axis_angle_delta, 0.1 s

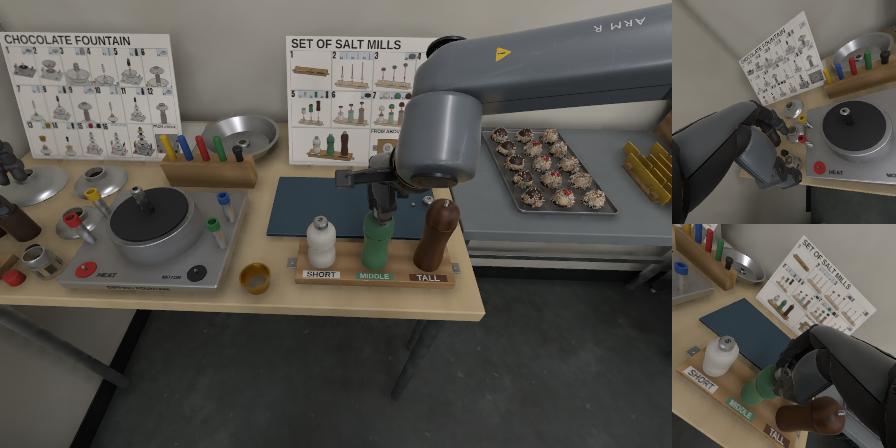R 486 -72 1022, -1 1 -100, 100 6 -1, 17, tips 15 30 123, 25 63 124, 6 64 124, -13 40 62. L 443 444 1106, 0 1 -100, -89 -46 0, 56, tips 17 -10 124, 27 -83 125, 6 -83 124, -13 -40 66. Base. Head 0 49. Camera 128 0 1393, 66 0 -75, 0 -100 0

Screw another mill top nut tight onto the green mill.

right position: 0.3 0.2 0.0; rotation: -0.01 0.00 -1.00 26.9; gripper: 0.2; thumb: 0.4 1.9 -0.7; index: -0.1 -1.1 -0.4; middle: 0.0 -1.0 -0.3; ring: 0.0 0.0 -0.3
left position: 0.0 0.0 0.0; gripper: 5.6; thumb: 0.0 0.0 0.0; index: 0.0 0.1 0.0; middle: 0.0 -0.1 0.0; ring: 0.0 0.0 -0.1
base: 0.0 0.0 0.0
